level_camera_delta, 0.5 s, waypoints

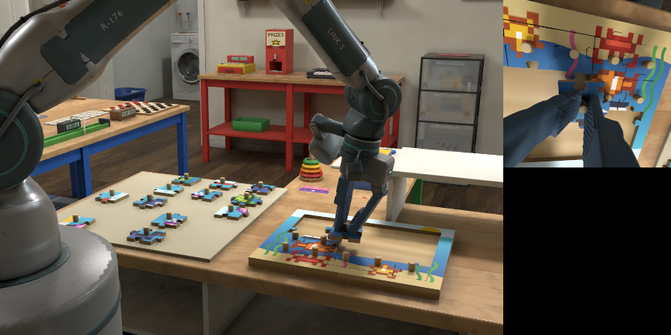R 167 400 1026, -15 99 9, -84 -17 52, 10. Base. Camera 461, 0 27 96, 100 0 0

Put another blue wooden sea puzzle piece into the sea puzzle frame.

R513518490499510499490 B500500500
